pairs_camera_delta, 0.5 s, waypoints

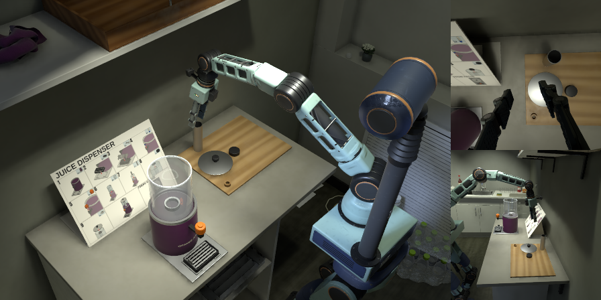R -107 -121 1851, -21 64 74, 51 -58 64, 53. Base. Camera 2245, 2 -73 -68

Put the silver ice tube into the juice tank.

position x=+11 y=-18 z=+120 rotation rx=+0.4 ry=+2.6 rz=+5.0 grip=+7 | base forward=+0 left=+0 turn_left=+0.0
